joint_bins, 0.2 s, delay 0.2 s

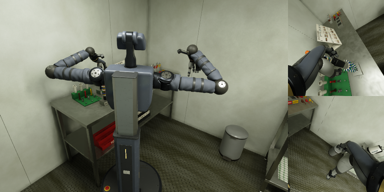R joints 114 99 -70 134 -96 107 -123, 330 -429 1179, 0 0 -100, 87 -50 0, 96, tips 15 -12 123, 21 106 124, 4 106 125, -13 107 122, -28 104 102. L joints 132 90 -109 131 91 -74 23, 408 319 1116, -1 0 -100, -94 34 1, 43, tips 15 -18 124, 24 -76 125, 6 -76 125, -10 -40 66, -21 -39 59. Torso joints 705. Base. Camera -953 -188 1613, 88 9 -46, 11 -99 2

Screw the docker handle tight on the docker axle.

128 128 128 128 128 128 128 255 128 128 128 128 128 128 128 128 128 128 128 128 128 128 128 146 95 103 132 118 94 228 114 128 128 128 128 128 128 128 128 128 128 128 128 128 128 128 128 128 128 128
